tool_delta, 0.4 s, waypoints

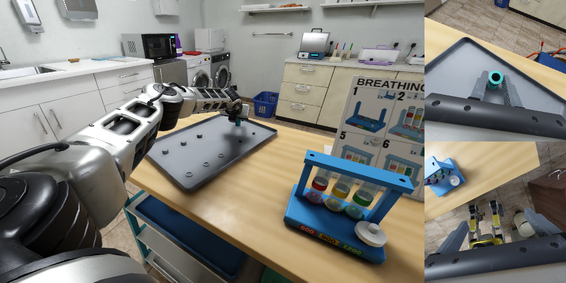R 355 43 5, 0 100 0, 70 0 -71, 110. L 117 336 745, 27 65 71, 93 1 -36, 29. Base. Head 46 32. Camera 379, 0 53 85, 100 0 0

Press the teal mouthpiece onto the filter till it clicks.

R500500500 L509500492500500500484 B500500500
